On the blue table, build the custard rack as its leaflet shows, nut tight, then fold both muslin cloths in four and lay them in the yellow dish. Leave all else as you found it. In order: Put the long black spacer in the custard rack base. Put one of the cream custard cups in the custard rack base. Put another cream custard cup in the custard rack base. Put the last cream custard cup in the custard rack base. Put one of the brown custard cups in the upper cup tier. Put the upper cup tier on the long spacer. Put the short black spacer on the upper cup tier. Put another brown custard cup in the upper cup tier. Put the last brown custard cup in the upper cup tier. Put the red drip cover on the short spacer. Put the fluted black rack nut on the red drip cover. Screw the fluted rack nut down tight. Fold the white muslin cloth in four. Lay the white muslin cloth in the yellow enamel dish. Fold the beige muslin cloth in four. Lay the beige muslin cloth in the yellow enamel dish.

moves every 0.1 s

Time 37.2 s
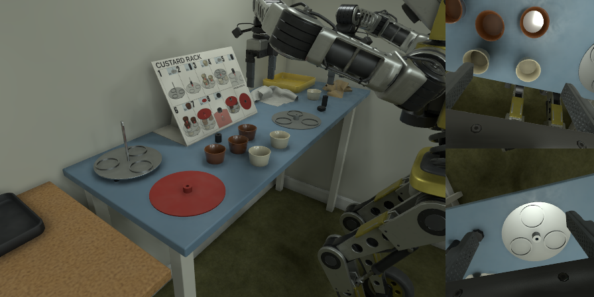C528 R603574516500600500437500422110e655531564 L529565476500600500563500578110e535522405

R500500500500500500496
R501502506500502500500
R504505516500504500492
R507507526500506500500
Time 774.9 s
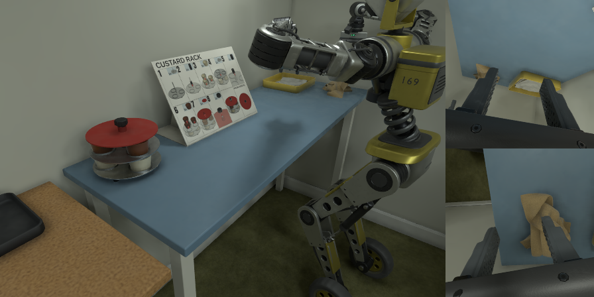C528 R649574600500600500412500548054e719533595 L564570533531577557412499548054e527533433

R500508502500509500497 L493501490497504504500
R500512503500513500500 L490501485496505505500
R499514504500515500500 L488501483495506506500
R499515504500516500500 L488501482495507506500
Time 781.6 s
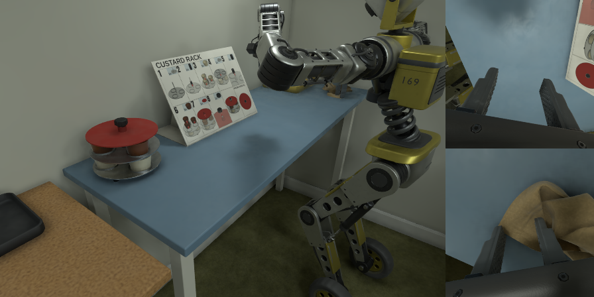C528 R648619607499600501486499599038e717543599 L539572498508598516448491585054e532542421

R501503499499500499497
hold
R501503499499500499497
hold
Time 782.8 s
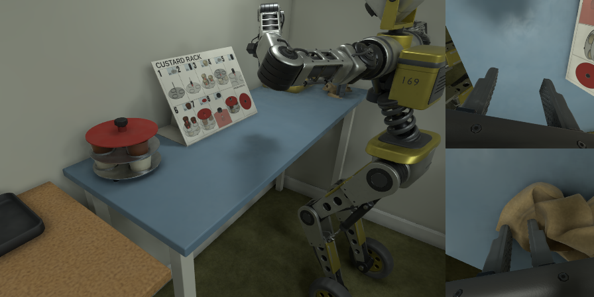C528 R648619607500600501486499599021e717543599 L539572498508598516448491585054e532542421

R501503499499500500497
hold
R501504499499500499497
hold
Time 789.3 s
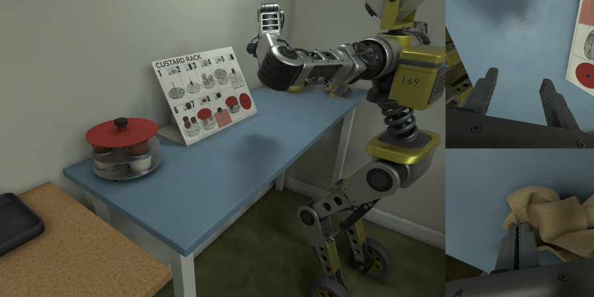C528 R648618606499600501486499599002e717543599 L539572498508598516448491585054e532542421

R500497499
R499493499
R498490499499499500500e500503500
R498489499
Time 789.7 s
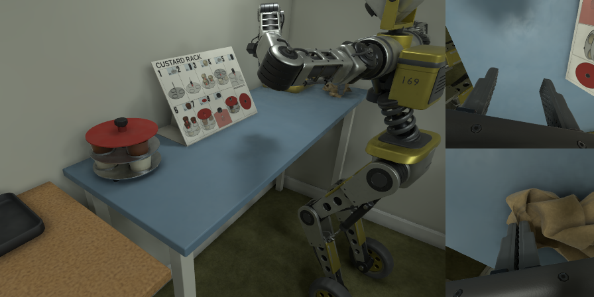C528 R647616606500600500485500599002e717544598 L539571498508598516448491585054e532542421

R499489499
R499488499
R499489498500500499500
R499490499
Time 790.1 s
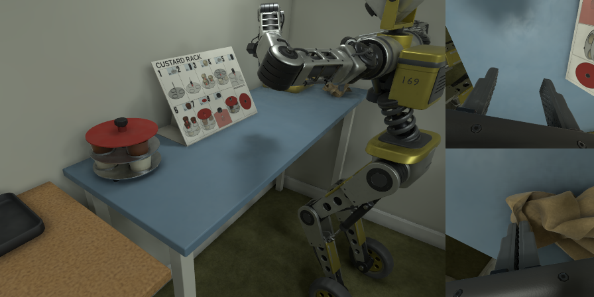C528 R647610605500600500485501599002e718543598 L539572498508598516448491585054e532542421

R498491500
R499494500
R499496499
hold
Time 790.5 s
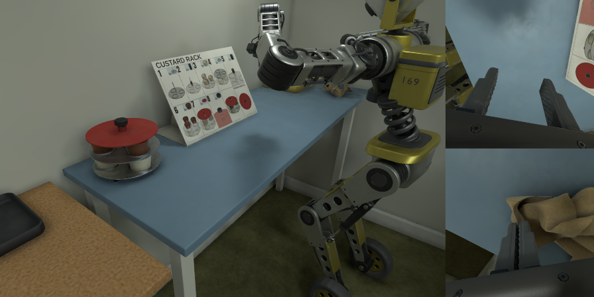C528 R646608605501600500485501599002e717542598 L539572498508598516448491585054e532542421

R500499500
hold
hold
R498494500
R496487499
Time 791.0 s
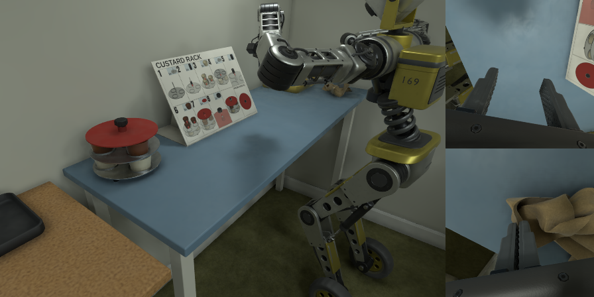C528 R646606605501600499485501599002e717542598 L539572498508598516448491585054e532542421

R494480498
R493477497
R492476498500501500500
R492476498
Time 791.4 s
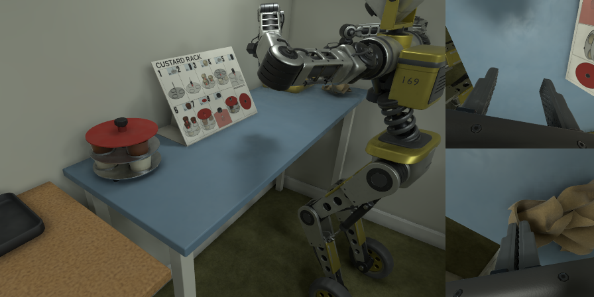C528 R643595604500600500486500599002e715539599 L539572498508598516448491585054e532542421

R492475498
R492475498e493487502
R492475498
R491476498
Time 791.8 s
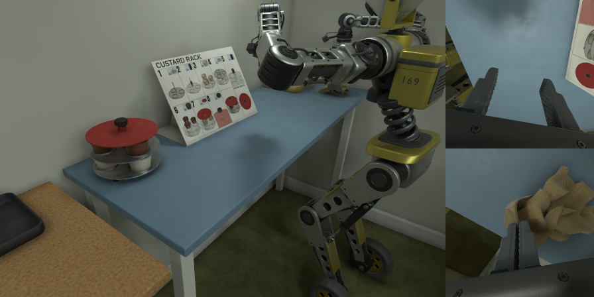C528 R639584603500600500486500599002e711534600 L539572498508598516448491585054e532542421

R490477498
R489477499
R487477499
R487477499
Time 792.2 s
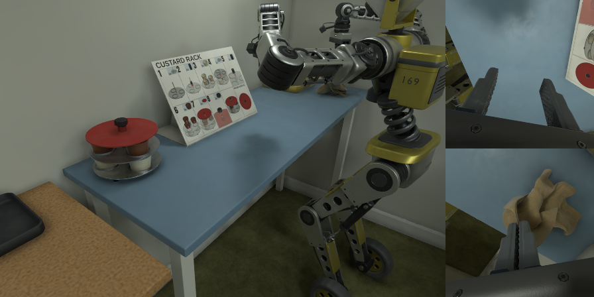C528 R634574603500600500486500599002e706529602 L539572498508598516448491585054e532542421

R486478499
R486479499e486485500
R485479499
R485478499
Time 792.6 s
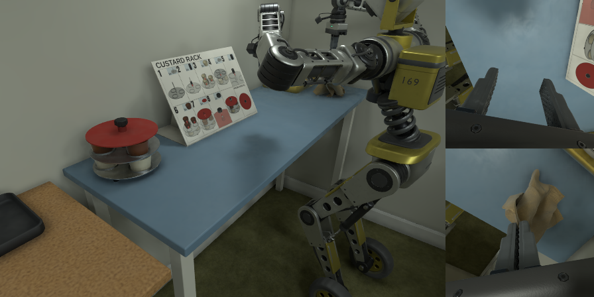C528 R628565602500600500486500599002e699523602 L539572498508598516448491585054e532542421

R485479499
R485480498
R483483494
R482489489
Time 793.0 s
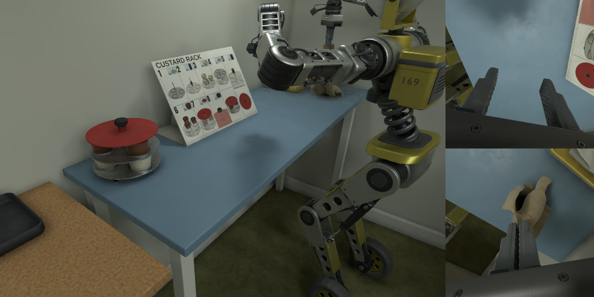C528 R620556600501600499486501599002e691518602 L539572498508598516448491585054e532542421

R483498485
R485506482
R487511480e489495499
R489514480500500501500
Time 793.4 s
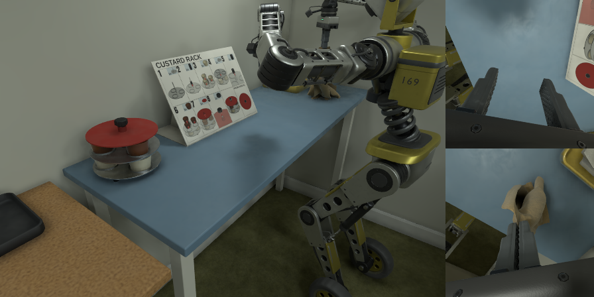C528 R614559592500600500486500599002e685515602 L539572498508598516448491585054e532542421

R490514481
R490514481
R489514481
R489515481
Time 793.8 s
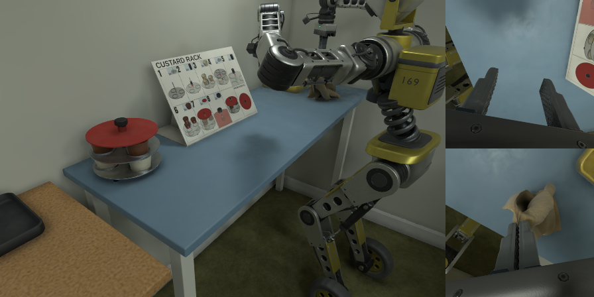C528 R609565584500600500486500599002e680515602 L539572498508598516448491585054e532542421

R489515481
R490514481
R490514481
R490514481
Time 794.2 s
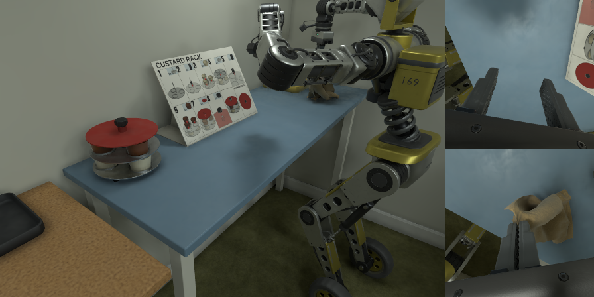C528 R604572575500600500486500599002e672515602 L539572498508598516448491585054e532542421

R490515481e482498497
R490515480e482497496
R491515480
R492515481
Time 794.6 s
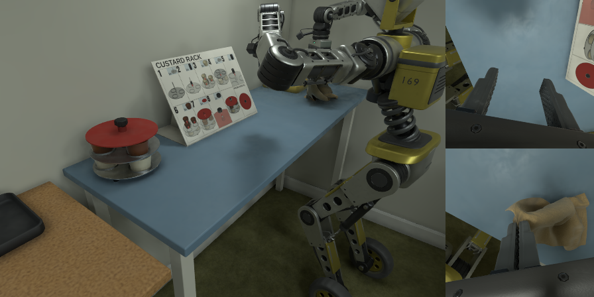C528 R600578567500600500486500599002e664514601 L539572498508598516448491585054e532542421

R492515481
R493516481
R493516481
R493516481
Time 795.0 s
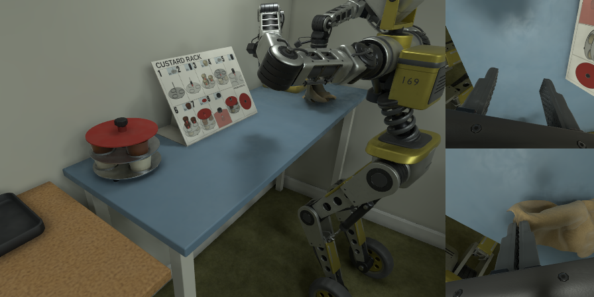C528 R597586558500600500486500599002e656515599 L539572498508598516448491585054e532542421

R493516481
R493516481
R493516481
R493516481
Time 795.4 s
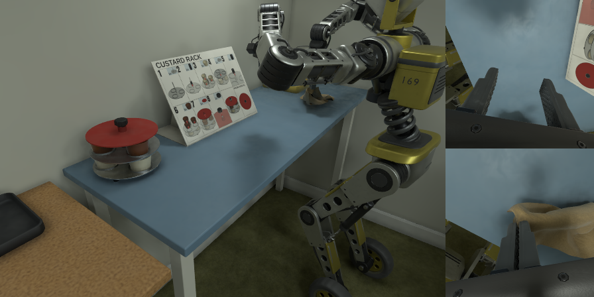C528 R593593550500600500486500599002e647517596 L539572498508598516448491585054e532542421

R493516480
R493516480
R492515481
R492515481e479503486
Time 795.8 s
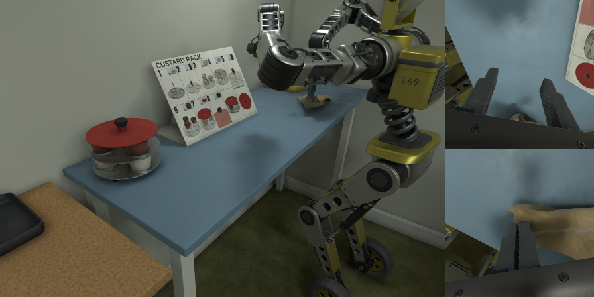C528 R590600541500600500486500599002e637520592 L539572498508598516448491585054e532542421

R492515480
R492514479500500500500
R491513479
R491512480
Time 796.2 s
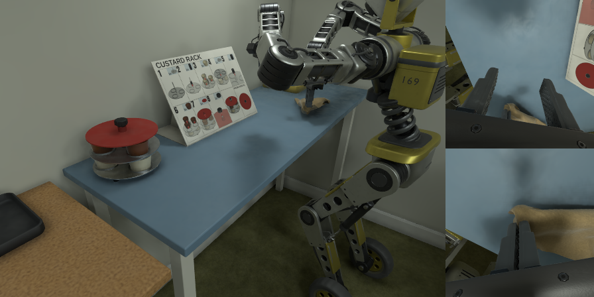C528 R586606532500600500486500599002e628522585 L539572498508598516448491585054e532542421

R492511482
R493510484
R494508488
R496505492
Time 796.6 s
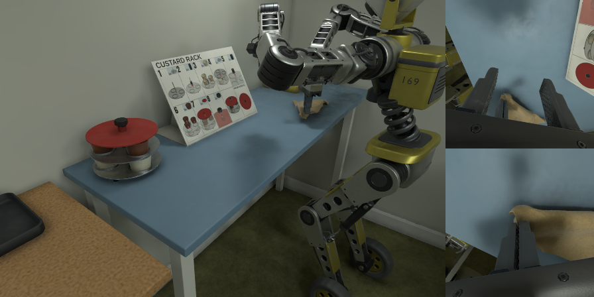C528 R583610526500600500486500599002e622525580 L539572498508598516448491585054e532542421

R498502496
hold
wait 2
R499503499
R498506497
